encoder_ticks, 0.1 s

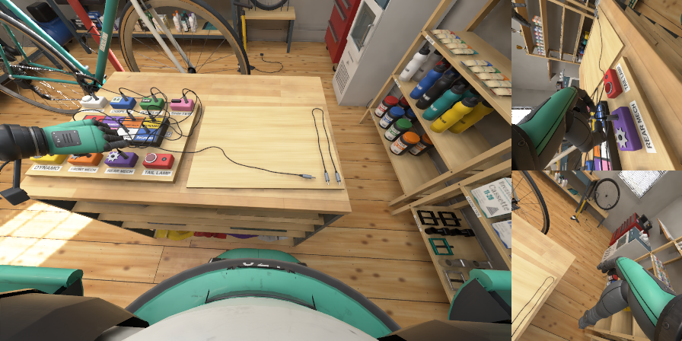R joints 108 50 -59 80 -108 98 -155, 572 -300 426, 0 0 -100, 100 0 0, 96, tips 15 -12 123, 21 106 124, 4 106 125, -13 107 122, -28 104 102. L joints 89 111 -101 117 133 -35 -111, 404 412 90, 56 9 -82, -26 96 -7, 9, tips 18 -30 106, 18 -65 107, 6 -43 74, -10 -40 66, -21 -39 60. Torso joints 252. Base. Head 3 53. Camera 122 4 468, 51 3 -86, 5 -100 -1
3278,2614,1380,2964,819,3163,283,96,15,-12,123,21,106,124,4,106,125,-13,107,122,-28,104,102,3060,3309,894,3374,3560,1645,785,9,18,-30,106,18,-65,107,6,-43,74,-10,-40,66,-21,-39,60,252,0,0,2048,2081,2648

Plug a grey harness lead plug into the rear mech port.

3278,2614,1380,2964,819,3163,283,96,15,-12,123,21,106,124,4,106,125,-13,107,122,-28,104,102,3053,3302,920,3383,3542,1643,822,8,18,-30,106,18,-65,108,6,-43,74,-10,-40,65,-21,-39,60,252,0,0,2048,2081,2647
